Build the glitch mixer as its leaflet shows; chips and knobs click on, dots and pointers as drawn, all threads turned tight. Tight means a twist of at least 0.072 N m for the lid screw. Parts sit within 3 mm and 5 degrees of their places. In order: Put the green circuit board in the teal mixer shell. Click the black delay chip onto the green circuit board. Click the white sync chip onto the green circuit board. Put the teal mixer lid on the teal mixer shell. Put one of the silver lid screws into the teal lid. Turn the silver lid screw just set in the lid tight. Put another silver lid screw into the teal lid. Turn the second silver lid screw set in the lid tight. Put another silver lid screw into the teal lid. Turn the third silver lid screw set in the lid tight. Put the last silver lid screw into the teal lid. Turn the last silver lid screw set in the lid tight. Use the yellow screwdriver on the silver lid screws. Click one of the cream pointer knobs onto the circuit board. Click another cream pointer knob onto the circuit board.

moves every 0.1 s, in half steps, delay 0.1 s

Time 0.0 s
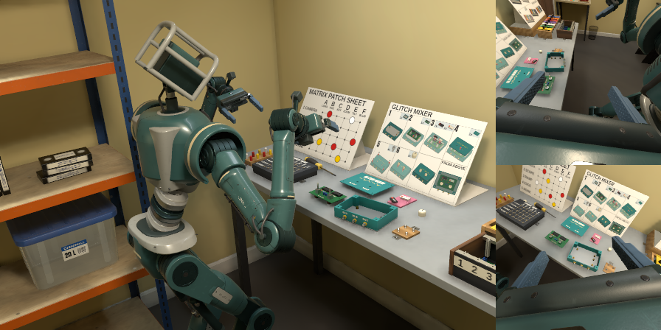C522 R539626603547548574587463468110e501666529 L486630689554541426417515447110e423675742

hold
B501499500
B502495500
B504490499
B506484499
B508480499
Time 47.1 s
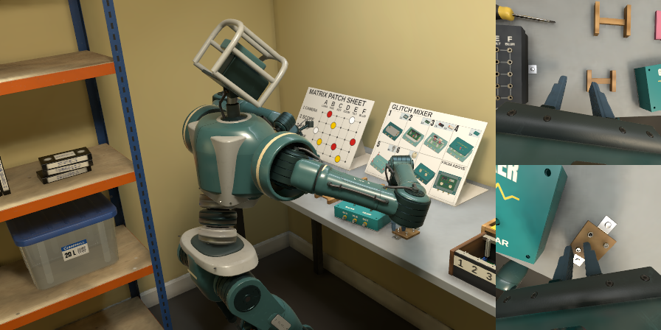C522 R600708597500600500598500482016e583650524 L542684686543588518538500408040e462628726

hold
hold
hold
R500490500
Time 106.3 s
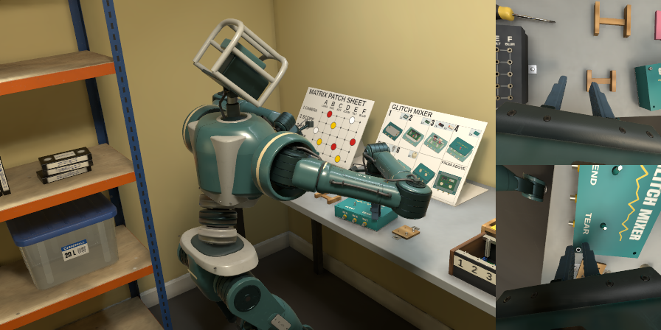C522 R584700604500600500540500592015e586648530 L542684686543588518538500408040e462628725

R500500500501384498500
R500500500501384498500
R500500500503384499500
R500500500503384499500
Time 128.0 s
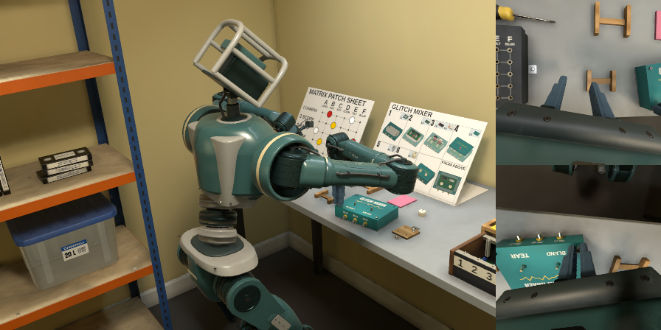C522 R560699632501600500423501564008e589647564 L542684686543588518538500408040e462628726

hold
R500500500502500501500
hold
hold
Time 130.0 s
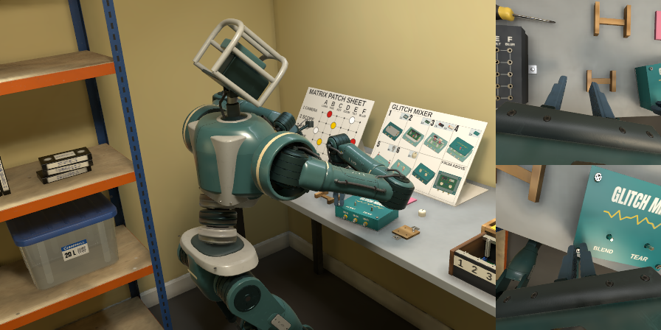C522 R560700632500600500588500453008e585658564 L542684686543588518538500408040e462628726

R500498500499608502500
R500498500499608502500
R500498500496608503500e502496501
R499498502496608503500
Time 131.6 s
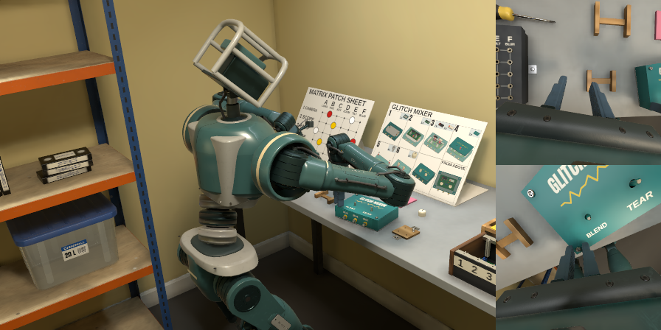C522 R560700632500600499541500409015e586656564 L542684686543588518538500408040e462628725

R500500500504384497500
R500500500501384498500
R500500500501384498500
R500500500503382499500
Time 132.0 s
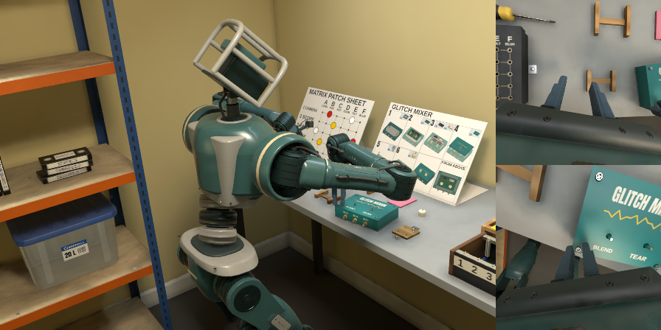C522 R560700632500600499597500474015e587652564 L542684686543588518538500408040e462628725

R500500500503384499500
R501500498501384498500
R500500500503382499500
R500500500503382499500
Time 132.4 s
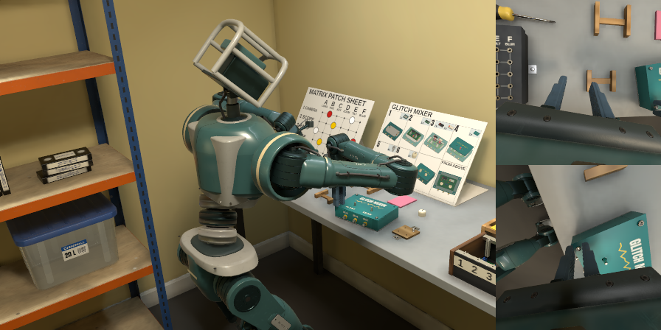C522 R560700632500600499581500559015e588648564 L542684686543588518538500408040e462628726

R500500500504384497500
R500500500504384497500
R500500500501382498500
R500500500501384498500
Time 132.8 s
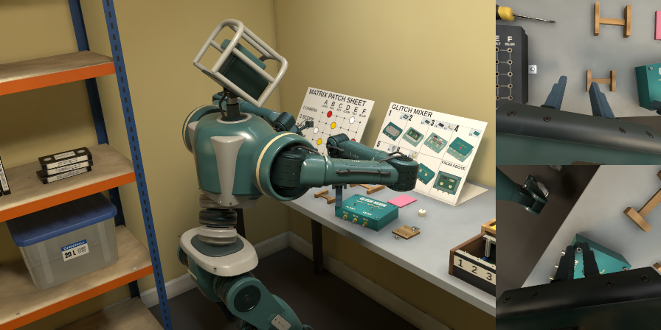C522 R560700632501600500504500600015e589645564 L542684686543588518538500408040e462628726

R499500502503384499500
R500500500503384499500
R500500500501384498500
R500500500502384496500
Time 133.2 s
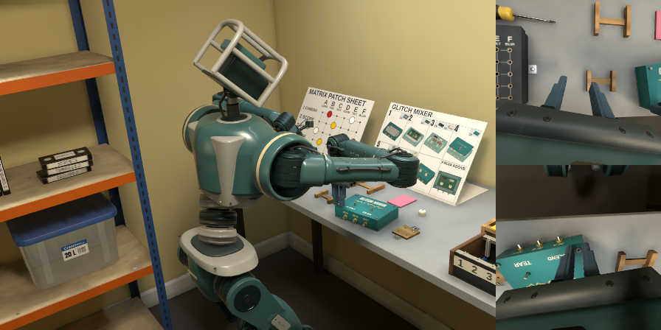C522 R560700632500600500425500566015e590642564 L542684686543588518538500408040e462628725

R500500500504384497500
R499500497501400498485
R498500499500482500500
R499500502499570502500
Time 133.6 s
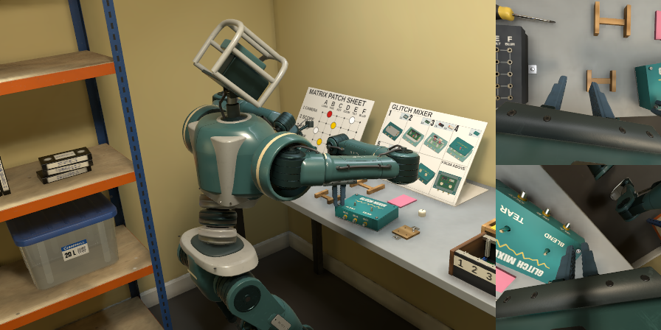C522 R560700632500600500400500498009e590640564 L542684686543588518538500408040e462628725

R499500502499608502500
R502500501497616501500
R502500501496616503500
R502500501498618504500e499508497
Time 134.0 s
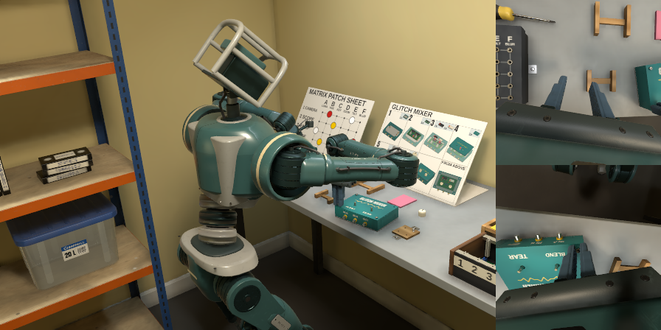C522 R560700632501600500429500571008e590642564 L542684686543588518538500408040e462628725

R501500498499618502500
R501500498497618501500
R500500500497616501500
R500500500497616501500
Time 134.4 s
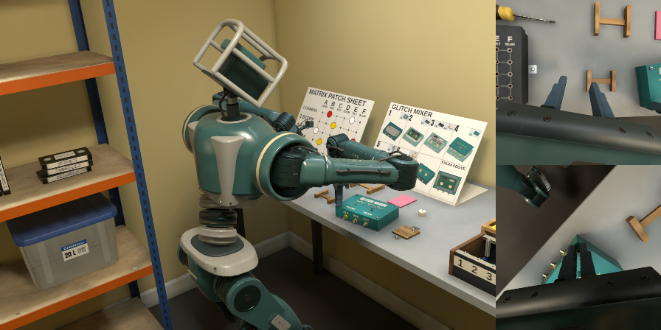C522 R560700632500600500512500599008e589644564 L542684686543588518538500408040e462628726

R500498500499616502500
R500498500498618504500
R500498500498618504500
R500498500497616501500
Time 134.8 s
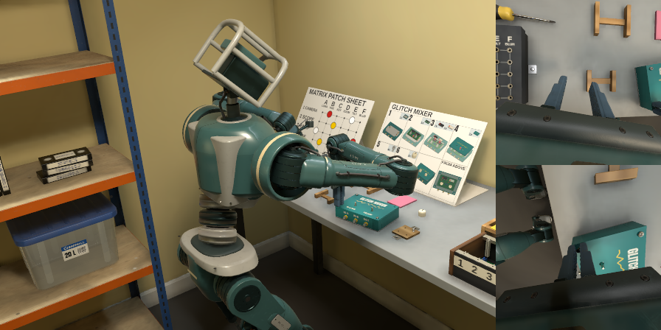C522 R560700632500600500585500553008e588648564 L542684686543588518538500408040e462628726

R500500500497616501500
R500498500498616504500
R498498499498616504500
R498498499499616502500e496512500
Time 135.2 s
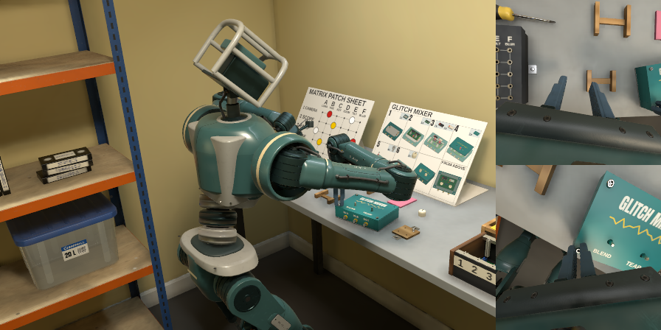C522 R560700632500600500595500467008e588652564 L542684686543588518538500408040e462628726

R499498502499616502500
R499498502498618504500
R500498500498616504500
R500498500496616503500
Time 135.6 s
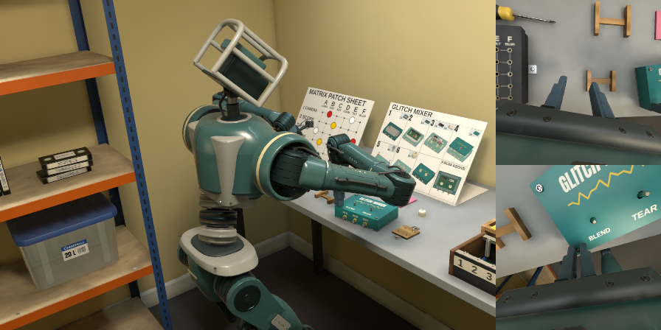C522 R560700632500600500534500406008e586655563 L542684686543588518538500408040e462628725

R500498500496616503500
R500498500498618504500
R500498500499616502500
R500498500497608501500
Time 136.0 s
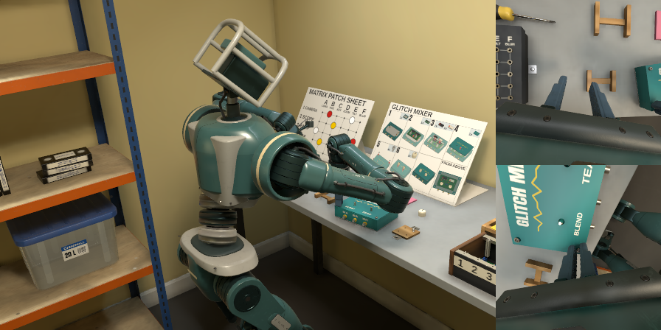C522 R560700632500600500448500415008e584660563 L542684686543588518538500408040e462628725

R500498500499568502500
R500498500499522502500
R500500500
R500500500500500500500
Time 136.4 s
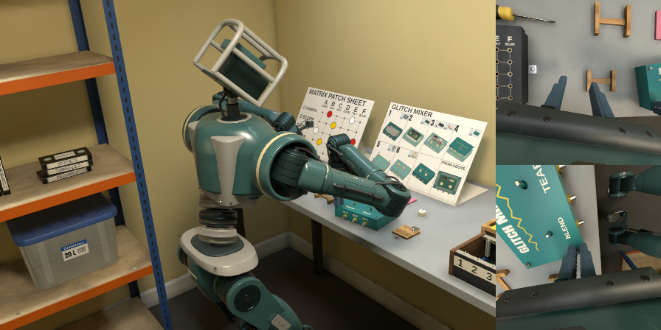C522 R560700632500600500418500443008e583663563 L542684686543588518538500408040e462628726

hold
R500498500500492500510
R500498500500450500507
R500498500501406498500
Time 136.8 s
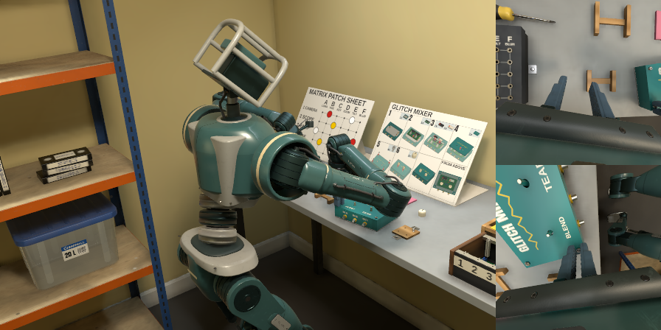C522 R560700632500600500423500436014e583663564 L542684686543588518538500408040e462628726

R500500500502388496500
R498500499501384498500
R498500499503384499500
R500500500503384499500
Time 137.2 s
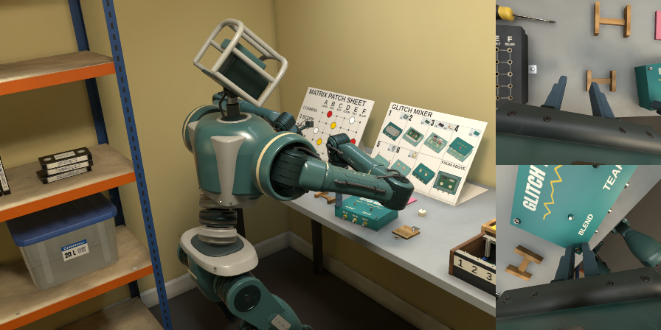C522 R560700632500600500497500400015e585658564 L542684686543588518538500408040e462628726

R500500500501382498500
R500500500502382496500
R500500500504382497500
R501500498503384499500
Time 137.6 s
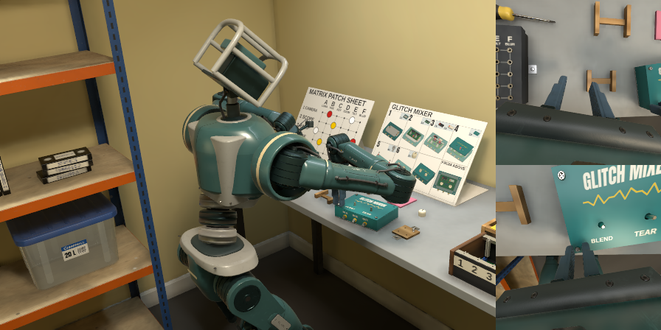C522 R560700632500600499576500435015e587654564 L542684686543588518538500408040e462628726

R500500500503384499500
R500500500501384498500
R500500500501384498500
R500500500503384499500
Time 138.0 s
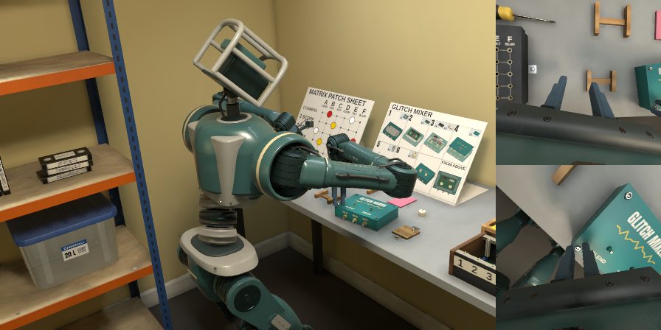C522 R560700632500600499598500518015e588650564 L542684686543588518538500408040e462628726

R500500500503384499500
R500500500503384499500
R500500500504384497500
R500500500504384497500
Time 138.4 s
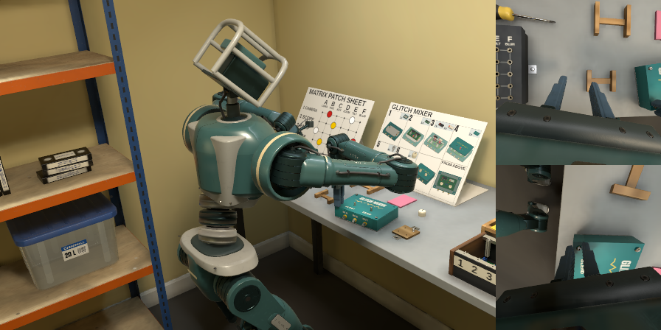C522 R560700632500600500548500588015e589646564 L542684686543588518538500408040e462628726

R500500500501382498500
R500500500501384498500
R500500500503384499500
R500500500503384499500
